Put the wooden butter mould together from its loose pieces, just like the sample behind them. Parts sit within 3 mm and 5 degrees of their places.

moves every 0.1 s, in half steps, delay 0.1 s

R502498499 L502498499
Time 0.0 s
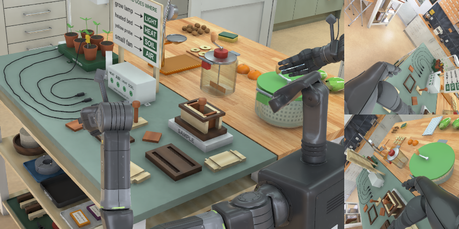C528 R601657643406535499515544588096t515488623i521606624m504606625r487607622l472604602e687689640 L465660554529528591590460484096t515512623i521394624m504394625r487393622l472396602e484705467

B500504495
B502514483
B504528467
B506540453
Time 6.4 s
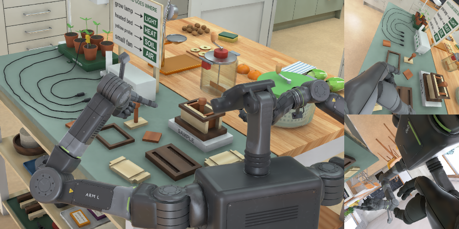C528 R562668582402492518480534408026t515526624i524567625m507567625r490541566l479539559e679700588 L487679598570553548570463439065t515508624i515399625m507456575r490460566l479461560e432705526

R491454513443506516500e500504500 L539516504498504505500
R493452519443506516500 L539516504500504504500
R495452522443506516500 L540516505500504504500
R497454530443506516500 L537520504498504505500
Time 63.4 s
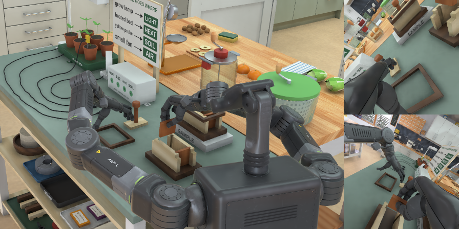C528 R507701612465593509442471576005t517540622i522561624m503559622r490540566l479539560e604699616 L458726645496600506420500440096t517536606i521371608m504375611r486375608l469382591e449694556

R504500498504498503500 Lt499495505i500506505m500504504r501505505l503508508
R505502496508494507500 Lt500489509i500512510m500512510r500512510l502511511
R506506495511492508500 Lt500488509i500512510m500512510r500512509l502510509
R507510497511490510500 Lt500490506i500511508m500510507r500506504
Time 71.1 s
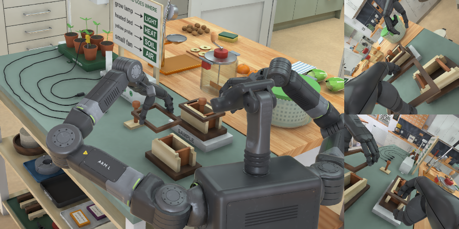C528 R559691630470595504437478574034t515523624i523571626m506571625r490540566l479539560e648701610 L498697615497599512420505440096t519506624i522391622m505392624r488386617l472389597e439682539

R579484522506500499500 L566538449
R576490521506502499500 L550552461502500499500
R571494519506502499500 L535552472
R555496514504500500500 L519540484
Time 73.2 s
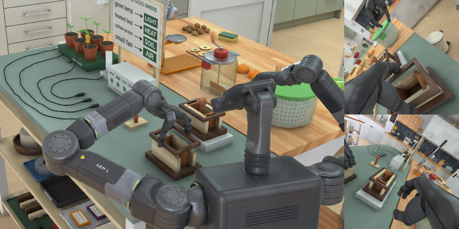C528 R582689637470595509437473573034t515523624i523571626m506571625r490540566l479539560e666704600 L512711605498599514420506440096t519506624i522391622m505392624r488386617l472389597e437685535

L499510498
L500510500
L500504504
L501502506498500501500
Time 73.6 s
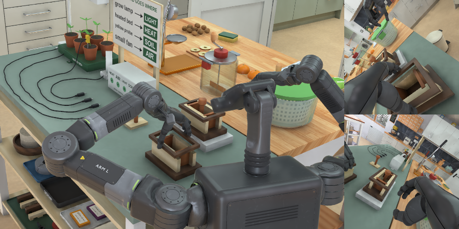C528 R582689637470595509437473573034t515523624i523571626m506571625r490540566l479539560e666704600 L512712605497599514420506441096t519506624i522391622m505392624r488386617l472389597e437686536

L503504505492502502500
L502510504488502503500
L501512502488500503500
L501512497
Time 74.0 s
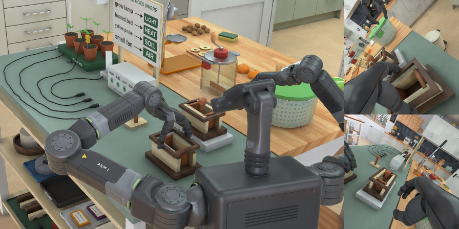C528 R582689637470595509437473573034t515523624i523571626m506571625r490540566l479539560e666704600 L512714606496599509419502441096t519506624i522391622m505392624r488386617l472389597e438686538

L500510496498500501500
L500506496
hold
hold
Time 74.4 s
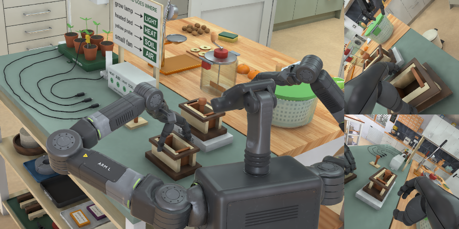C528 R582689637470595509437473573034t515523624i523571626m506571625r490540566l479539560e666704600 L512717606495600506419499441096t519506625i522391622m505392624r488386617l472389597e438687539

Lt500492502i499502501m499503501
Lt500497500i500501500m500501500
Lt500501500i500500499m500500499r500499500
L499498498t500501499i501499499m501499499r500498499l500498499
L499490498t500502499i500498499m500498499r500498498l500497498e502490499
L499478498t500502499i500497499m500497499r500497498l500497498
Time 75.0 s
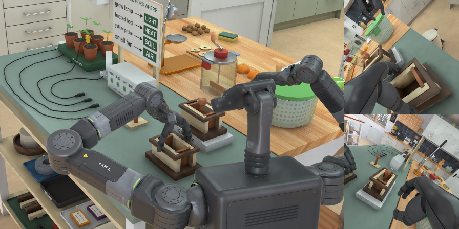C528 R582689637470595509437473573034t515523624i523571626m506571625r490540566l479539560e666704600 L512717606495600506419499441096t519508624i522390621m505391623r488385617l472388597e438687539

L497462504501498502500t499507497i500494497m500494497r500494496l500496496
L493450512501496502500t498510496i500496498m500495497r500496498l500498498
L481442534504490505500t497510496i499498499r500500499l499500500
L470444554505484506500t497507497m499498499r500503502l499500500
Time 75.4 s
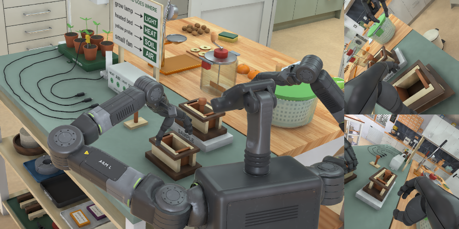C528 R582689637470595510437473573034t515523624i523571626m506571625r490540566l479539560e666704600 L511709608494600507420499439096t518517620i522385619m505385620r487380614l472386595e440682541

L462452573507480510500r500503502e524466526
Re504496498 L455462583510478511500t499502499l500499499
L452470591510476513500t499501499l500499499
L452478594510476513500
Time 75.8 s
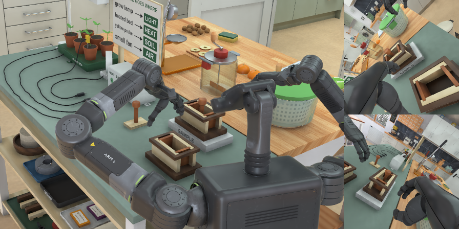C528 R582689637470595510437473573034t515523624i523571626m506571625r490540566l479539560e666703600 L502700624486598510430497429096t516522618i521385619m504383620r487383616l472388596e446676547

L450484595510476511500
L450486595511476510500e540482538
L450488595512476512500
L450490595510476513500
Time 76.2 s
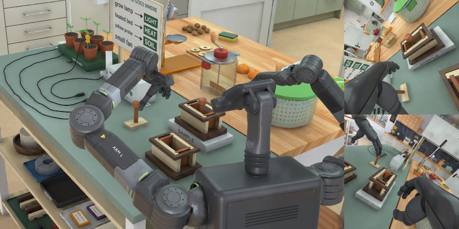C528 R582689637470595509437473573034t515523624i523571626m506571625r490540566l479539560e666703600 L493697642478597512442497419096t515522617i521385619m504383620r487383616l472388597e452674553

L450504595510476513500
L453516588510476513500
L461532572510480511500
L469540552508486507500
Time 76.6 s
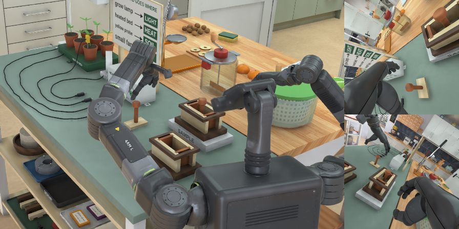C528 R582689637470595509437473573034t515523624i523571626m506571625r490540566l479539560e666703599 L482698663467593514458498409096t515522617i521385619m504383620r487383616l472388597e465674565

L482538528
L492528511504498503500
L497516499
hold
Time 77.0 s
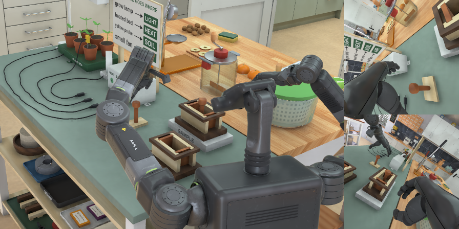C528 R582689637470595509437473573034t515523624i523571626m506571625r490540566l479539560e666703599 L479705669464592514463500407096t515522617i521385619m504383620r487383616l472388597e466677567

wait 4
L498498496
hold
hold
L498508496t500494503i500507504m500507504r500505503l500511507
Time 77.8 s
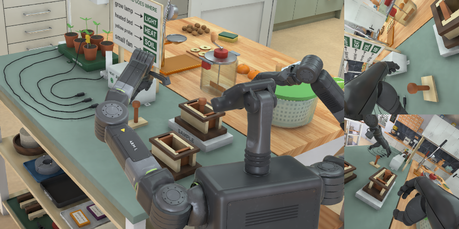C528 R582689637470595509437473573034t515523624i523571626m506571625r490540566l479539560e666703599 L479705669463592515462500407096t515522617i521385619m504383620r487383616l472388597e466678567

L498520496502498499500t500489506i500512506m500512505r500511506l500515509e493506499
L498530496t500489506i500513506m500513505r500512505l500512507e490512498
L499532498501500497500t500491504i500512503m500512502r500511503l500508503e491512495
L501524497t500489502i500509501m500510501r500510501l500509502e496510500
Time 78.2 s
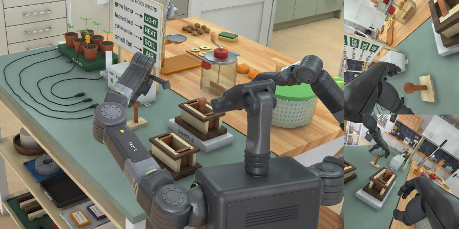C528 R582689637470595509437473573034t515523624i523571626m506571625r490540566l479539560e666703600 L479709669463592515463500407096t515513623i521395624m504395625r488393621l473405607e464679566

L500516496t500490501i500510500m500512500r500513500l500509502
L500508496t500489500i500511500m500512500r500512500l500508501
L499502498i500511500m500512500r500512500l500506500
Lt500494499i500511500m500512500r500512500l500505500
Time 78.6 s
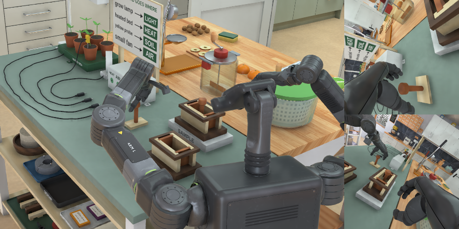C528 R582689637470595509437473573034t515523624i523571626m506571625r490540566l479539560e666703599 L479713669464592515463501407075t515499626i521410626m504410625r488409622l473415609e463680566

Lt500490500i500511500m500511500r500512500l500504500
Lt500489500i500505500m500505500r500505500
Lt500489500i500504500m500503500r500503500
Lt500498500i500503500m500502500
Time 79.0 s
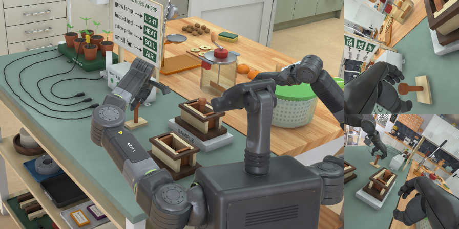C528 R582689637470595509437473573034t515523624i523571626m506571625r490540566l479539560e666703599 L479714669464592515463501407050t515487625i521423626m504423626r488422622l473421609e463680566

Lt501500500i500501500m500501500
Lt500499500i500501500r500501500
Lt500497500i500499500
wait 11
Lt500492500i501503501m500503501
Lt500490499i501506499m500506498
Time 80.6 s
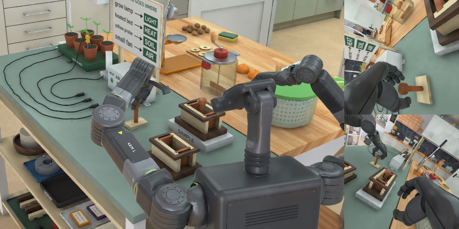C528 R582689637470595509437473573034t515523624i523571626m506571625r490540566l479539560e666703599 L479714669464592515463501407043t515482625i521424626m504424626r488424622l473422609e463680566

Lt500490499i501506499m500506498
Lt501491499i501506499m500506498
Lt501492500i500506499m500505499
Lt501492499i500506498m500505498
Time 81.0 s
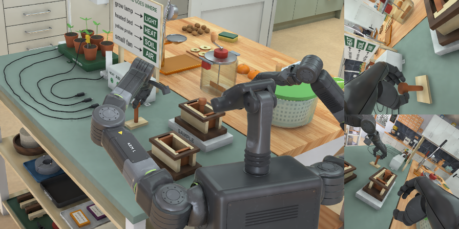C528 R582689637470595509437473573034t515523624i523571626m506571625r490540566l479539560e666703599 L479714669464592515463501407025t515471624i523432625m504431624r488424622l473422609e463680566

Lt501490499i500506499m500506498
Lt500489498i500506499
Li499506498
Lt499489497m500505498
hold
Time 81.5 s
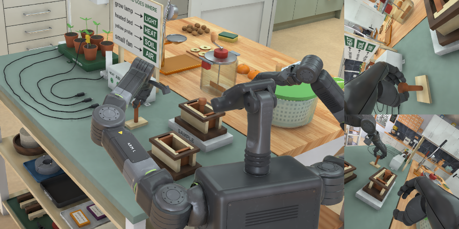C528 R582689637470595509437473573034t515523624i523571626m506571625r490540566l479539560e666703599 L479713669464592515463501407022t515470625i523434624m503432624r488424622l473422609e464680566

Li499505499
hold
L498492496
L498484496
L500466491501504502500
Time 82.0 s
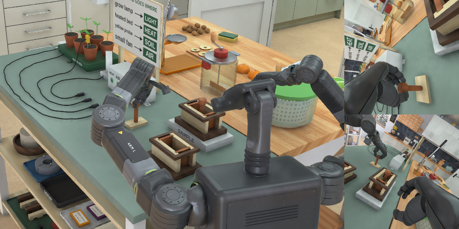C528 R582689637470595509437473573034t515523624i523571626m506571625r490540566l479539560e666703599 L479713669464592515463501407022t514469625i522434624m503432624r488424622l473422609e464680566

L507448481503514501500
L513430467503526501500
L519418451503540501500
L524416438504550503500
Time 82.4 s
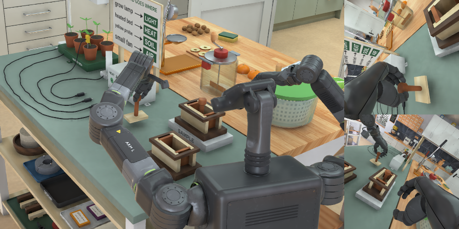C528 R582689637470595509437473573034t515523624i523571626m506571625r490540566l479539560e666703599 L481702665466592521451501413022t514469625i522434624m503432624r488424622l473422609e460676562

L528422429505556502500e464484462
L533432420504558500500
L538446411503558501500
L541460403504558503500
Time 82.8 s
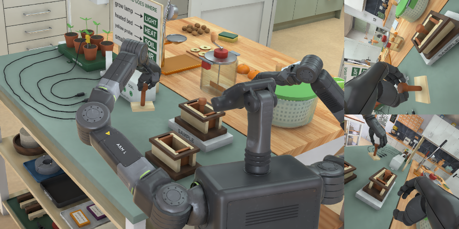C528 R582689637470595509437473573034t515523624i523571626m506571625r490540566l479539560e667703599 L488687651475590536421503438022t514469625i522434624m503432624r488424622l473422609e452674554

L542464402504558503500
Re499500503 L543466400503558501500e475506470
L545468399501558502500e481504478
L545472399501558502500e485506478
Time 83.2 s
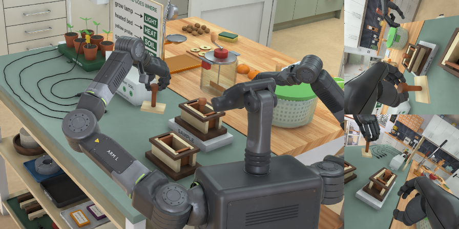C528 R581689637470595509437473573034t515523624i523571626m506571625r490540566l479539560e667703599 L496680634488588545405503469022t514469625i522434624m503432624r488424622l473422609e447676549

L544482402503560501500
L540506408503558501500
L537530414504556503500
L532548427501550502500
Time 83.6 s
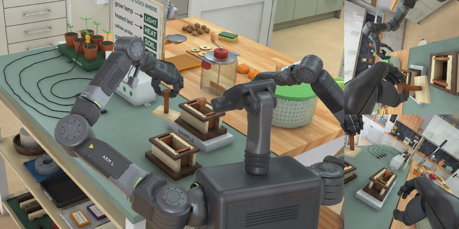C528 R582689637470595509437473573034t515523624i523571626m506571625r490540566l479539560e667703599 L506678613508587549401501515022t514469625i522434624m503432624r488424622l473422609e443680544

L524556444501538502500e484536490
L516552464500524500500
L507536481500512500500
L503520492
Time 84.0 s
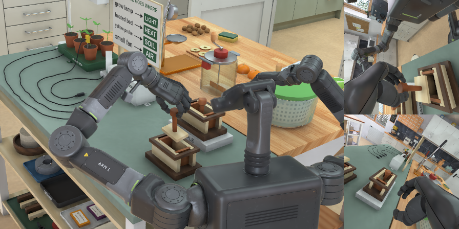C528 R582689637470595509437473573034t515523624i523571626m506571625r490540566l479539560e667703599 L511689603518586547407499537022t514469625i522434624m503432624r488424622l473422609e440687542

L501508497
hold
hold
hold
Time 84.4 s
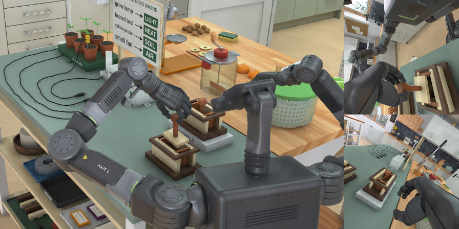C528 R582689637470595509437473573034t515523624i523571626m506571625r490540566l479539560e667703599 L511691603519586547408499538022t514469625i522434624m503432624r488424622l473422609e440688542

L499500498496500502500
L497504499493498503500
L496508497
L498512496496500502500
L498508492
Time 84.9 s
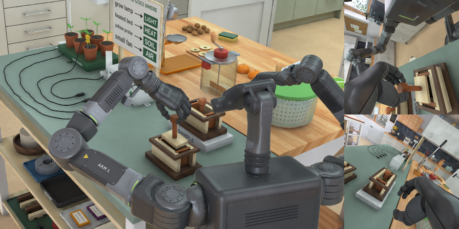C528 R582689637470595509437473573034t515523624i523571626m506571625r490540566l479539560e667703599 L511692603517588544407499538022t514469625i522434624m503432624r488424622l473422609e440687543

L498504492498500501500
L502500499493500503500
L503502507485500505500
L506504513483500506500
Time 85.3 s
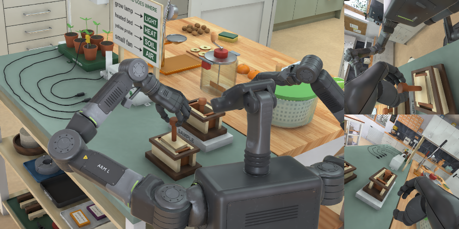C528 R581689637470595510437473573034t515523624i523571626m506571625r490540566l479539560e667703599 L511694602516590540407499538022t514469625i522434624m503432624r488424622l473422609e442687545

L506506513486500504500
L504506509493500503500
L502504504
hold
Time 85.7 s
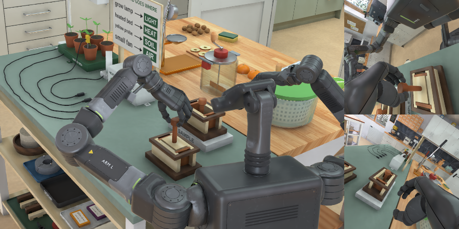C528 R582689637470595509437473573034t515523624i523571626m506571625r490540566l479539560e667703599 L511695604513594532407500538022t514469625i522434624m503432624r488424622l473422609e444686548

hold
hold
L499504498
L499510498
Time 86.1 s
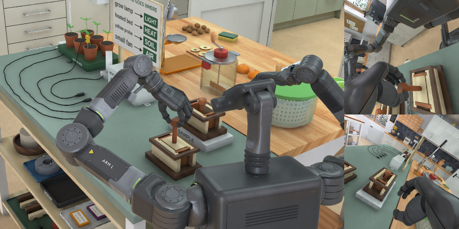C528 R582689637470595510437473573034t515523624i523571626m506571625r490540566l479539560e667703599 L512696605513594533407500538022t514469625i522434624m503432624r488424622l473422609e444687548

L499520498
L499528498
L499536498e492516493
L498538496e492514493
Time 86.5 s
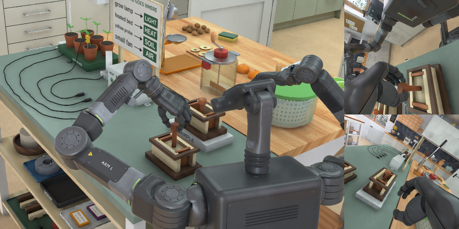C528 R582689637470595509437473573034t515523624i523571626m506571625r490540566l479539560e667703599 L511701605513594533407500538022t514469625i522434624m503432624r488424622l473422609e443689548

L498534496500502500500e492516493
L501528497e496514497
L501518497500500500500
L501510497
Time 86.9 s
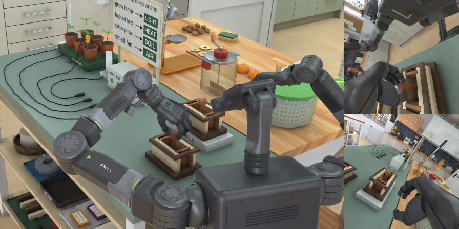C528 R581689637470595509437473573034t515523624i523571626m506571625r490540566l479539560e667703599 L512708605513594532408500539022t514469625i522434624m503432624r488424622l473422609e442692546

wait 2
Lt500492498i500504499m500504499
Lt500497500i500501500m500501500
Lt500501500i500499500m500499500r500499500l500499500
Lt500501500i500498500m500499500r500498500l500498500
Lt500502500i500498500m500498500r500497500l500497500
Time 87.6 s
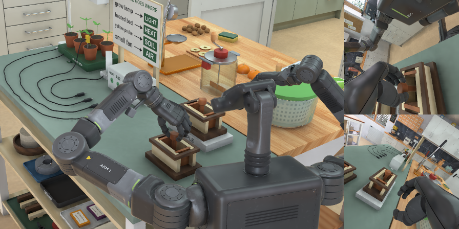C528 R582689637470595509437473573034t515523624i523571626m506571625r490540566l479539560e667703599 L512709605513594532408500538025t514471625i522433624m503430624r488423622l473421609e442693546

Lt500502500i500497500m500498500r500497500l500497500
Lt500507499i500494500m500494500r500495500l500495500
Lt501513500i499489501m501489501r500491500l500493500
Lt501511500m501491501r500494500l500496500
Lt501507500i499496501m501496501r500498500l500498500
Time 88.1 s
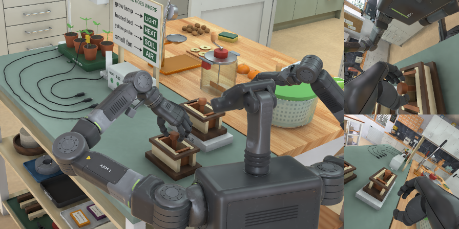C528 R582689637470595509437473573034t515523624i523571626m506571625r490540566l479539560e667703599 L512709605513594532408500538039t514478625i522425625m503423624r488416622l473414609e442693546

Lm500501500r500502500l500501500
Lm500502500r500504500l500502500
Lm500502500r500504500
Lr500504500l500503500
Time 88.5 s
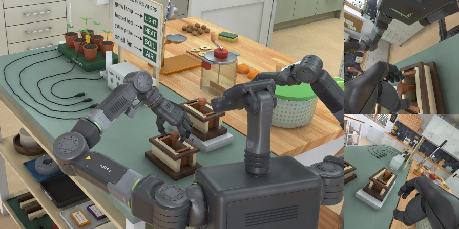C528 R582689637470595509437473573034t515523624i523571626m506571625r490540566l479539560e667703599 L512709605513594532408500538049t515485625i521421626m504420625r488416622l473414609e442693546

L499496498r500504500l500503500
L499490498l500503500
L498478496l500502500
L494462496500496500500
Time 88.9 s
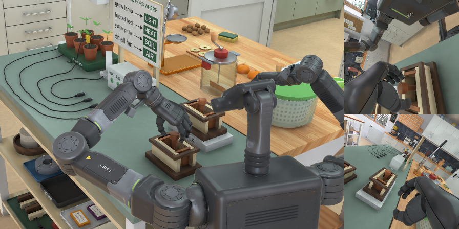C528 R582689637470595509437473573034t515523624i523571626m506571625r490540566l479539560e667703599 L511708605513594532408500538049t515485625i521421626m504421625r488420622l473418609e442692546

L485446496499492498500
L462438494498480492500
L438438490498468487500
L416452487499460485500e465494435
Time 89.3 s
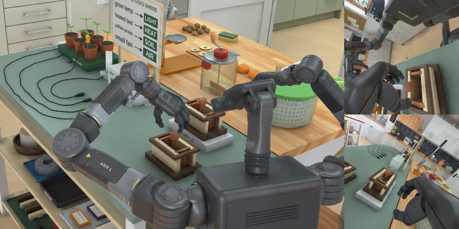C528 R582689637470595509437473573034t515523624i523571626m506571625r490540566l479539560e667703599 L506697604513594533404503529049t515485625i521421626m504421625r488421622l473419609e439689542

L410466487499460485500e464502429
L424482489498468487500e473506442
L450494493498478492500e482506458
L476500496498488496500e492502477
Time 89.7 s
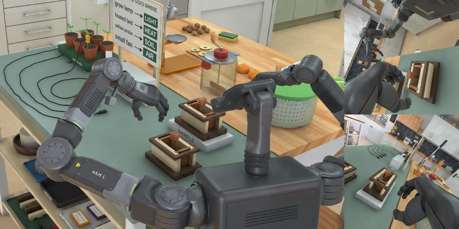C528 R581689637470595510437473573034t515523624i523571626m506571625r490540566l479539560e667703599 L490691602514593535401513505049t515485625i521421626m504421625r488421622l473419609e434689530

Le497502495
hold
hold
hold
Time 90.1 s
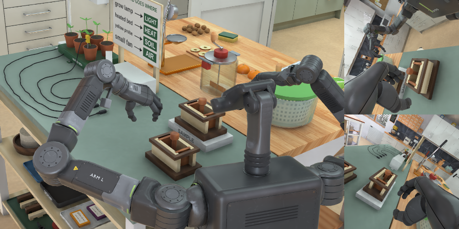C528 R581689637470595509437473573034t515523624i523571626m506571625r490540566l479539560e667703599 L488692602513593535401514501049t515485625i521421626m504421625r488421622l473419609e433690529

hold
hold
L504498498
hold
hold
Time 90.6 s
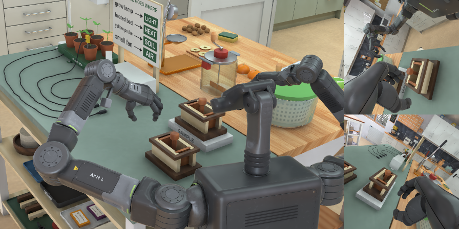C528 R581689637470595510437473573034t515523624i523571626m506571625r490540566l479539560e667703599 L488692602513593535401514501049t515485625i521421626m504421625r488421622l473419609e433689529

hold
hold
hold
hold
